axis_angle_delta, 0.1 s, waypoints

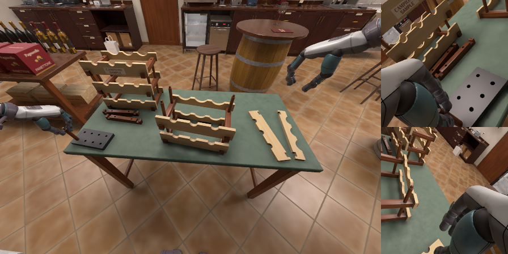R 667 -355 335, 0 0 -100, 77 64 0, 31, tips 21 32 153, 29 83 154, 5 84 155. L 548 639 110, 0 0 -100, -89 45 0, 8, tips 22 -40 154, 30 -69 155, 6 -68 154. Base. Head 5 50. Camera 211 6 593, 64 5 -77, 8 -100 0

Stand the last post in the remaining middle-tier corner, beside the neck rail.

right position: 0.0 0.0 -0.1; gripper: 3.2; thumb: 0.0 0.0 0.0; index: 0.0 0.0 0.0; middle: 0.0 0.0 0.0
left position: 0.0 -0.5 2.4; gripper: 0.0; thumb: 0.1 -1.1 -0.3; index: 0.0 0.4 -0.2; middle: 0.0 0.4 -0.1
base: 0.0 0.0 0.0
head: -0.8 -0.6
